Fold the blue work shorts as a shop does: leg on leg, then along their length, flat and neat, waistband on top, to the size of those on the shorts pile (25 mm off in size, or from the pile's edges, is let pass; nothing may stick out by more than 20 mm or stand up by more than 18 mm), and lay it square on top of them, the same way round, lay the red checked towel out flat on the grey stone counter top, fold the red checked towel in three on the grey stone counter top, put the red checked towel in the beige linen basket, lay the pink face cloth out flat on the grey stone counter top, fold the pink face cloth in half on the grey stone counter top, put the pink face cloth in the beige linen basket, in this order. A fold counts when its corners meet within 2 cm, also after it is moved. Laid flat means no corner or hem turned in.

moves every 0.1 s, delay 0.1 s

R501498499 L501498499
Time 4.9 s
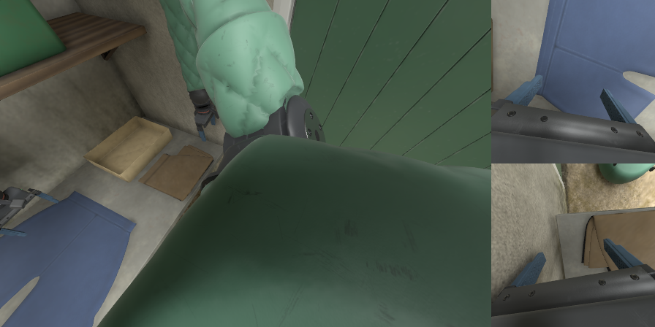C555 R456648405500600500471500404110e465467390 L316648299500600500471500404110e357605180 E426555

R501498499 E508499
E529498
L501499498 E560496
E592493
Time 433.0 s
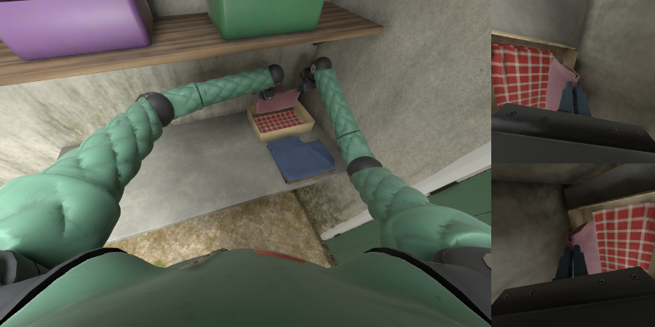C555 R579635478484582555523558422005e612628328 L524635462484582556478442578005e423584366 E500555

R496516508497501499500 L496517508496500499500
R496516507497501499500 L496517506497500499500
R497514504497500499500 L497514504498500499500
R498509502 L498509502498500499500
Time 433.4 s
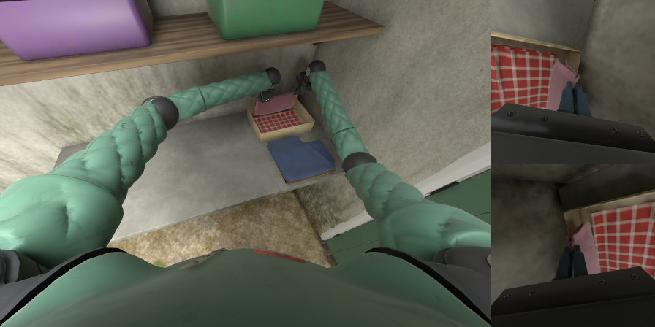C555 R578644483485585551523553418005e607626332 L522644467485585551477447582005e426587365 E500555

R499504500499500499500 L499503500
hold
hold
hold
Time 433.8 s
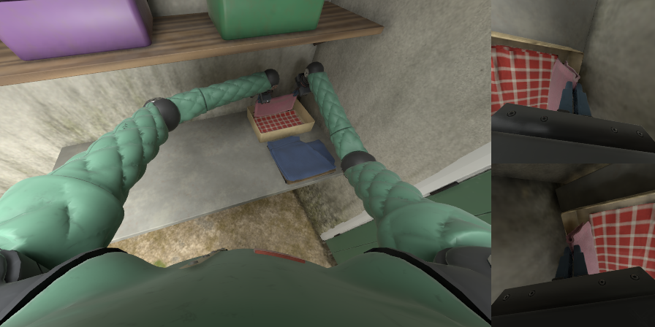C555 R578646483486586549524551417005e606625333 L522646467486586550476448582005e427589365 E500555

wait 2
R499497499
R500496498
L499497498
hold
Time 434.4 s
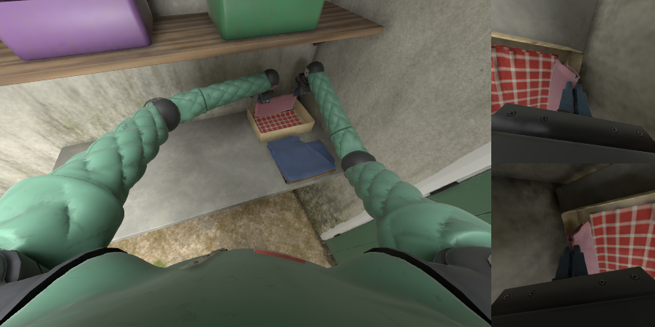C555 R578646483486586549524551417005e606625333 L522646467486586550476448582005e427589364 E500555

R499498499
hold
hold
hold
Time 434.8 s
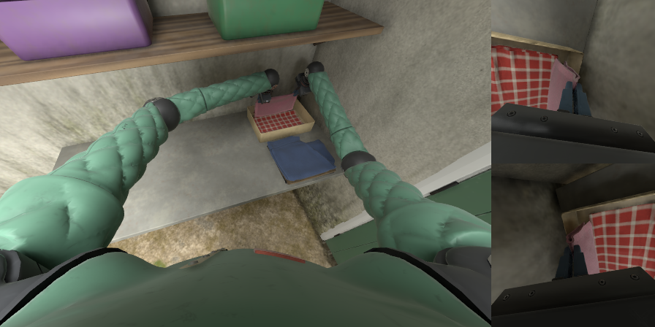C555 R578646483486586549524551417005e606625333 L522646467486586550476448582005e427588365 E500555

hold
hold
hold
hold
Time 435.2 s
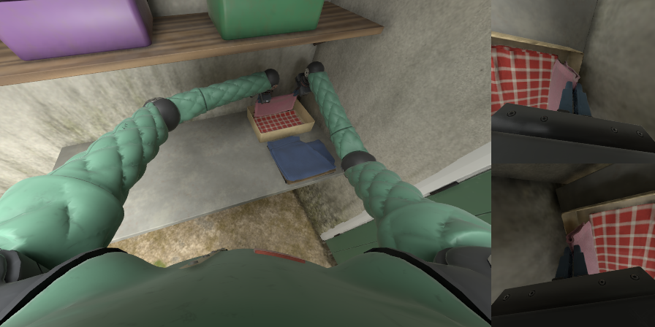C555 R578646483486586549524551417005e606625333 L522646467486586550476448582005e427588365 E500555

hold
R500500497 L500501497
R501503495 L502504495499500499500
R502506492499501500500 L503506493498500499500
R502508490498501500500 L503508491498501499500
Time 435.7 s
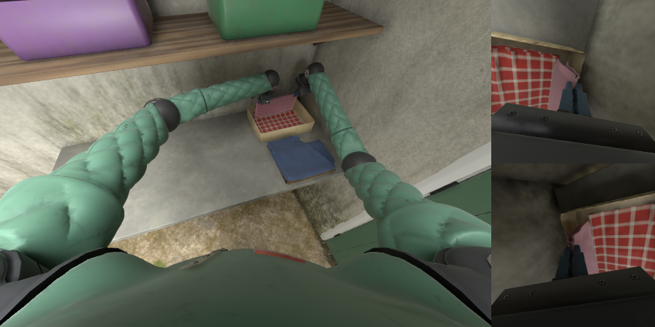C555 R578647482486586549524551417005e607626332 L523647466486586549476449583005e428589364 E500555

R503509489497500499500 L503509489497501499500
R503509488497500499500 L502509489497500499500
R503508489497500499500 L502508489497500499500e511504499
R503509489497500499500 L502509488497500499500
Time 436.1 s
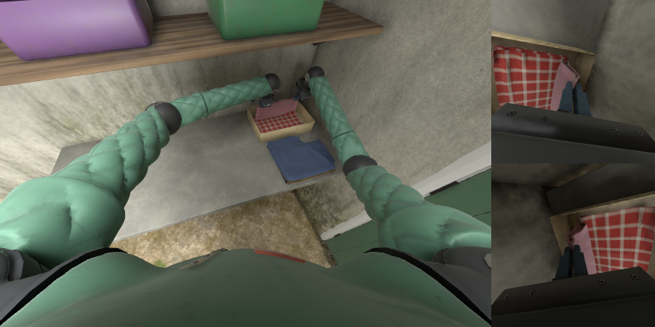C555 R580652478487588546524548416005e608628329 L524652463487588546476452585005e428592363 E500555

R502509489497500499500 L503509489497500499500
R502510488497500499500 L503510488497500499500
R502508488498500499500 L503509488497500499500
R502508489498500499500e494503501 L502509489
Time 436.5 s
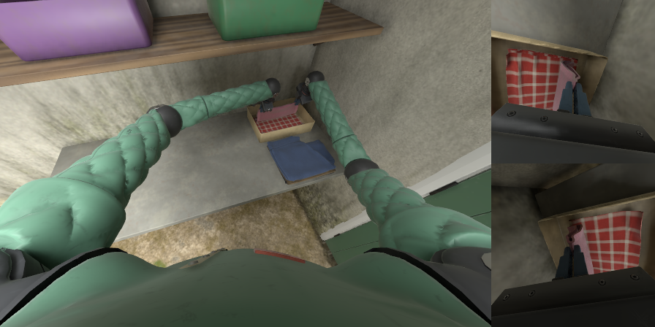C555 R581657474488590542524544414005e610630327 L526657458488590542476456587005e428594363 E500555

R502509489497500499500 L502509489497500499500
R502510489497500499500 L502509489497500499500
R503509489497500499500 L503509489497500499500
R503509489497500499500 L503510489497500499500
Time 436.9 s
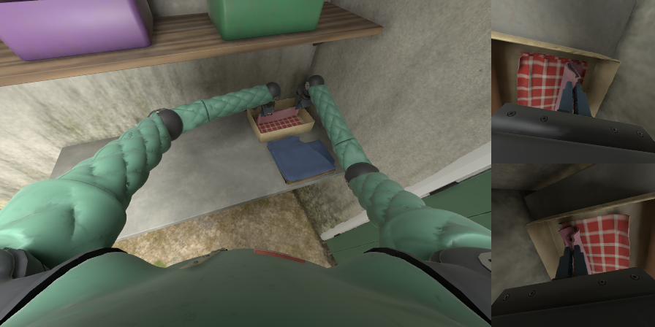C555 R582661470489591539525541412005e611633324 L527661454489592539475460588005e428597362 E500555

R503508489496500499500 L502509489496500499500
R503509489496500499500 L502509489496500499500
R502509489497500499500 L502509489497500499500
R502510489497500499500 L502510489497500499500
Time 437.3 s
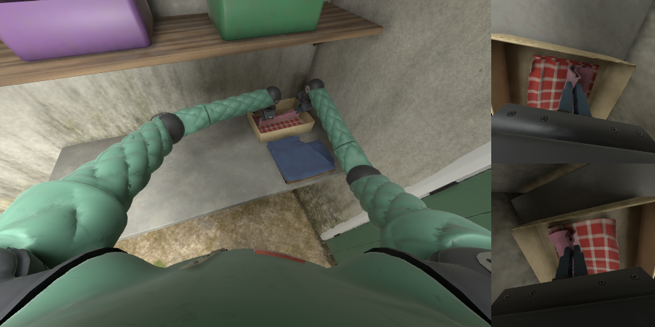C555 R584666465490593534525536410005e612634322 L529666450491594534475465590005e428601360 E500555

R502510489496500499500 L502510489496500499500
R502509490496500499500 L502509489496500499500
R502509489497500499500 L502509489497500499500
R502509489497500499500 L503509489497500499500
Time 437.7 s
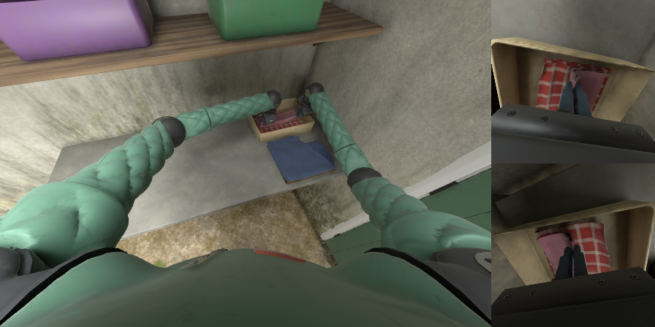C555 R585671461491595529526531408005e613635320 L530671445492595529474470592005e429604359 E500555

R503509489497500499500 L503509489497500499500
R503508489497500499500 L502509489497500499500
R502507491497500499500 L502507491497500499500e510504499
R501504494 L501504494498500499500e510501500
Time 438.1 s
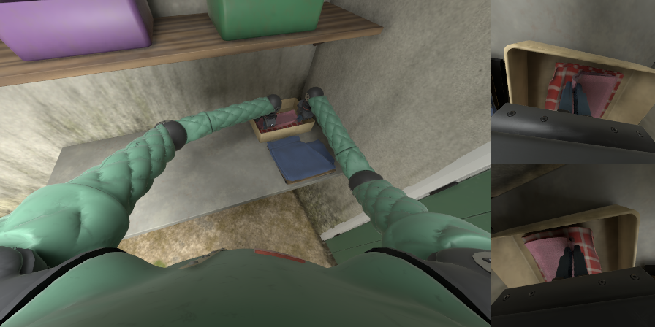C555 R587676457493596525526526407005e614637318 L531676441493597525474474593005e429607358 E500555

R500501496 L500501497
hold
hold
hold
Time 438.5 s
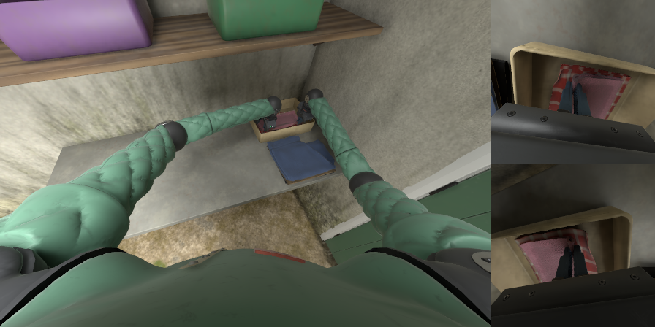C555 R587678455493597524526525407005e615637317 L532678440493597523474476593005e430607357 E500555

R500497499500500500511 L499498498500500500511
hold
L499498499
hold
hold
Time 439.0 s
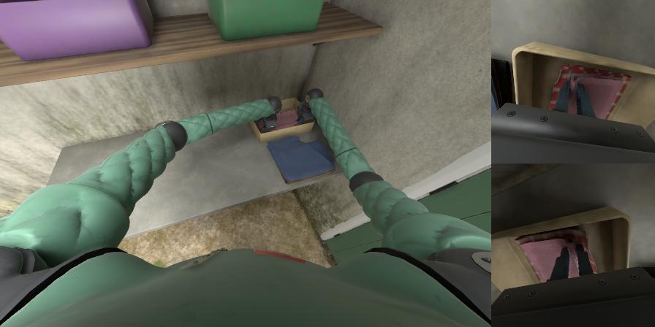C555 R587678455493597524526525407016e615637317 L532678439493597523474476593014e429607357 E500555

hold
hold
hold
hold
hold
hold
hold
R499498499
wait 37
R499498498500500499510 L500498498500500500510
R500497496 L500497496
R501497495500500500514 L501497494500500500514
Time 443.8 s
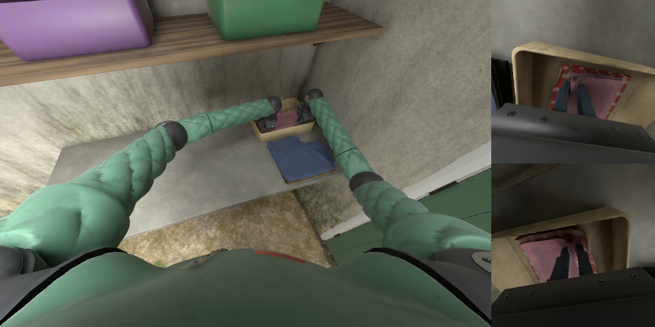C555 R587678455494597524526524407023e615637317 L532678439493597523474476593024e430607357 E500555

R501497494 L500497494
R500497494 L500497494
R500496495 L500497495
R500496496 L500496496
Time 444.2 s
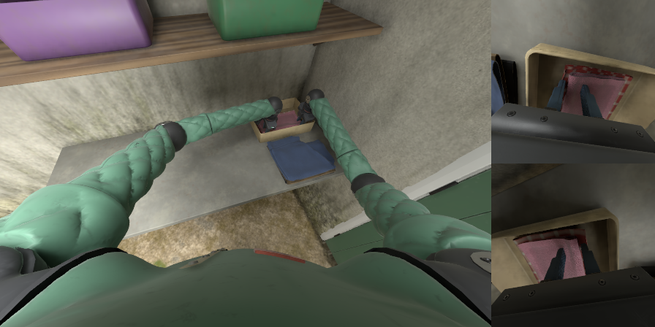C555 R588677453493597524526525407030e616638316 L532677437493597523474476593030e429607357 E500555

R500494497 L500493497
R500491497 L500490497
R500486496 L500487496
R500482495 L500483496
